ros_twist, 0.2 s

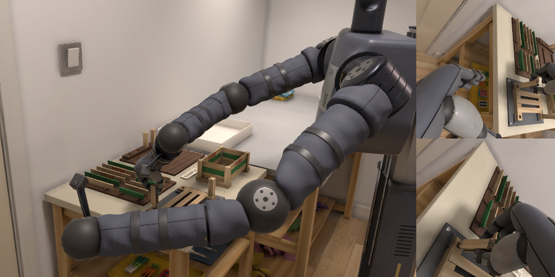R 557 44 79, -17 -32 -93, 91 -42 -2, 4, tips 15 33 124, 16 58 125, 6 45 63, -10 43 56, -22 42 51. L 567 279 112, -50 -83 -26, -81 33 49, 96, tips 15 12 123, 21 -106 124, 4 -106 125, -13 -107 122, -28 -104 102. Camera 314 1068 609, 9 -94 -34, -99 -11 4

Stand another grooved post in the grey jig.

right_twist: {linear: {x: 0.002, y: 0.001, z: -0.012}, angular: {x: 0.01, y: -0.02, z: -0.02}}
right_gripper: {position: 0.000}
right_thumb: {thumb_x: 0.000, thumb_y: 0.000, thumb_z: 0.000}
right_index: {index_x: 0.000, index_y: 0.000, index_z: 0.000}
right_middle: {middle_x: 0.000, middle_y: 0.000, middle_z: 0.000}
right_ring: {ring_x: 0.000, ring_y: 0.000, ring_z: 0.000}
right_little: {little_x: 0.000, little_y: 0.000, little_z: 0.000}
left_twist: {linear: {x: 0.000, y: 0.000, z: 0.000}, angular: {x: 0.00, y: 0.00, z: 0.00}}
left_gripper: {position: 0.096}
left_thumb: {thumb_x: 0.000, thumb_y: 0.000, thumb_z: 0.000}
left_index: {index_x: 0.000, index_y: 0.000, index_z: 0.000}
left_middle: {middle_x: 0.000, middle_y: 0.000, middle_z: 0.000}
left_ring: {ring_x: 0.000, ring_y: 0.000, ring_z: 0.000}
left_little: {little_x: 0.000, little_y: 0.000, little_z: 0.000}
